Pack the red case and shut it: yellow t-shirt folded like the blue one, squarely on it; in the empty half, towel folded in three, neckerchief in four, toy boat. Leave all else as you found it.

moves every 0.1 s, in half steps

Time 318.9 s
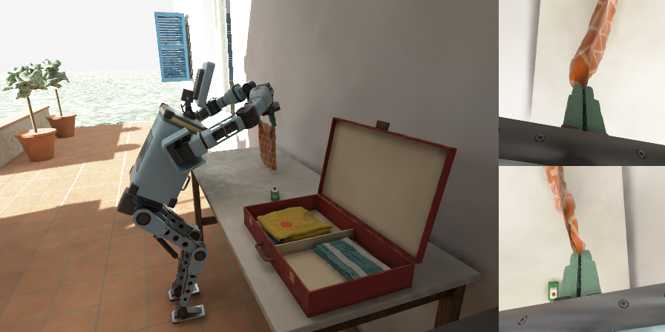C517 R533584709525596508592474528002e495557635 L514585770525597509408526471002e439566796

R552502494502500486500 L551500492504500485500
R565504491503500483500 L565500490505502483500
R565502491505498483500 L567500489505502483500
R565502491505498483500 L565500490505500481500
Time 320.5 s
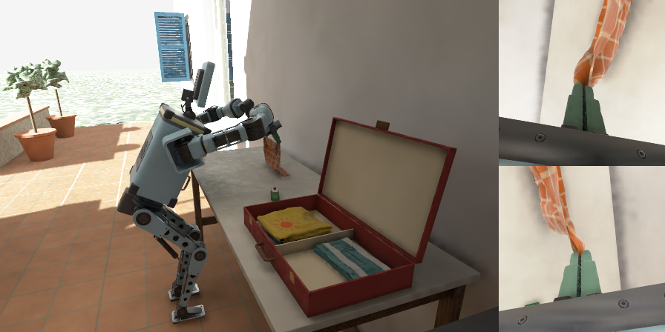C517 R539609702545588514584453526002e501569619 L519609762545588514416547473002e438579801

R464546490e502510477 L464546488
R464544488 L464544488
R464540488498500502500 L464542488498500502500
R462540490 L464540490
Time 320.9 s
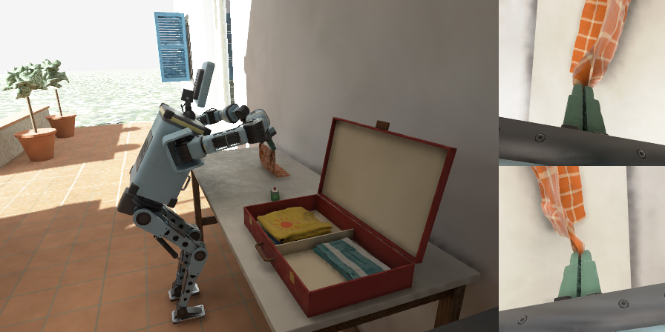C517 R531619699544589514584454527002e502572615 L512619760544589514416546473002e434583805

R464540490500500502500 L464542490e484510513
R464542490501500504500 L464540490500500502500
R462542488 L462540488499502504500
R462540488498500502500 L462540488
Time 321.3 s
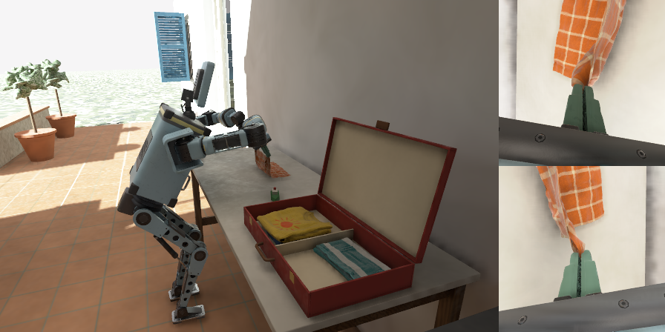C517 R523628697543589514585455527002e503575613 L503627757543589513415545473002e431586808

R464540490498500502500 L464540488498500502500
R464540490498500502500 L464540490
R464542488499500504500e501512496 L464542488501500504500
R464540490 L464540488
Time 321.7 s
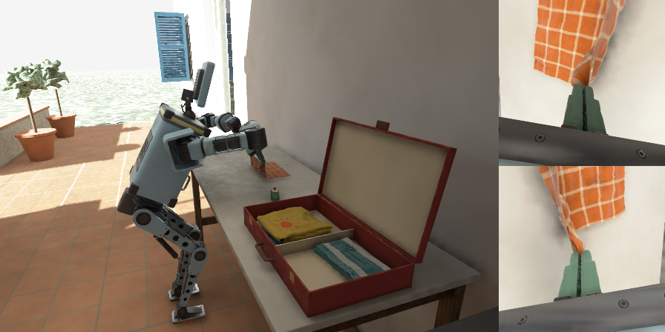C517 R515636694541590513586457527002e503579611 L496636755541590513414543473002e428591810

R462538490 L462540488499500504500
R460536488499500504500 L460536488497500505500
R457530487497500507500 L458530489497500507500
R457526487497500509500 L457526487497500509500
